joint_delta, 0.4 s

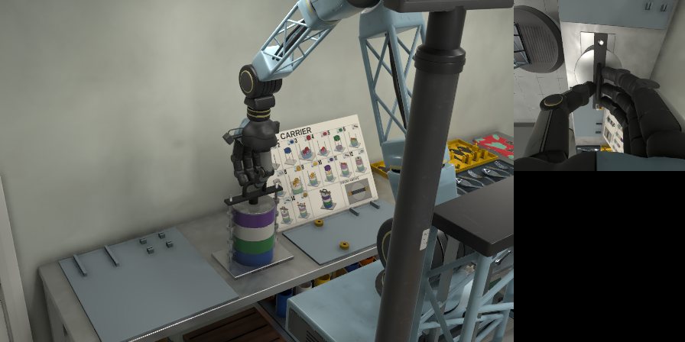R joints 2 19 2 116 -1 43 1, 630 2 262, 4 1 -100, 100 -1 4, 7, tips 0 -18 176, 30 12 178, 0 13 178, -30 13 179. Torso joints 554. Base. Camera -506 774 972, 74 -51 -45, -56 -83 2

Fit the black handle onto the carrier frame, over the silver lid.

R500503500502500495500494t500499499i500505500m500501498r500504500 B500500500
